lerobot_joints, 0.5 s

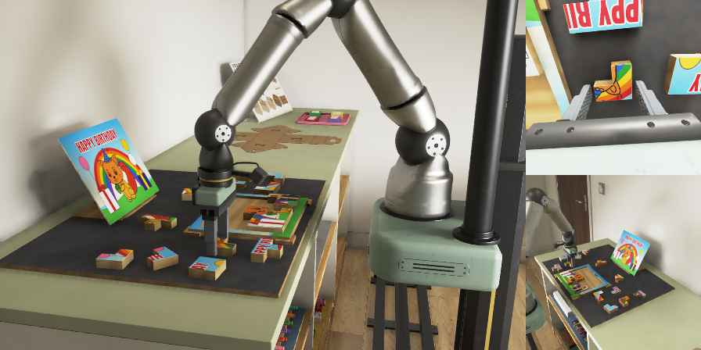R joints -29 30 8 111 -7 40 42, 430 277 826, 0 0 -100, 2 100 0, 63. Torso joints 443. Camera 124 1250 1242, 21 -94 -26, -98 -22 0
{"j1.pos": -28.7, "j2.pos": 30.1, "j3.pos": 8.3, "j4.pos": 110.9, "j5.pos": -6.8, "j6.pos": 39.6, "j7.pos": 42.1, "grip.pos": 57, "t1.pos": 443.5}

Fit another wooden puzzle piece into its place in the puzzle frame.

{"j1.pos": -28.4, "j2.pos": 28.8, "j3.pos": 8.6, "j4.pos": 110.7, "j5.pos": -6.5, "j6.pos": 41.2, "j7.pos": 41.8, "grip.pos": 37, "t1.pos": 443.5}
